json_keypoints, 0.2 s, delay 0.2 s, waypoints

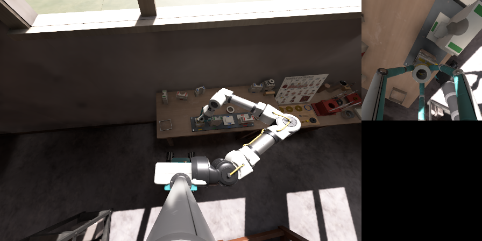R 419 -171 125, -2 19 -98, -99 -10 0, 45, tips 0 -30 200, 25 15 201, -24 15 200. Base. Camera 45 -9 1060, 36 1 -93, 1 -100 0
{"arm": {"points": [421.2, -193.5, 243.2, 451.4, -167.8, 125.4, 386.2, -174.5, 125.4], "thumb": [0.0, -29.5, 200.1], "index": [25.2, 14.8, 200.5], "middle": [-24.5, 15.0, 200.5]}, "base": [0.0, 0.0, 0.000]}

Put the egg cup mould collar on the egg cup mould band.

{"arm": {"points": [421.1, -193.4, 239.3, 444.5, -168.5, 121.4, 393.1, -173.8, 121.4], "thumb": [0.0, -15.1, 197.2], "index": [4.6, 4.6, 194.5], "middle": [-3.7, 3.8, 194.4]}, "base": [0.0, 0.3, 0.000]}
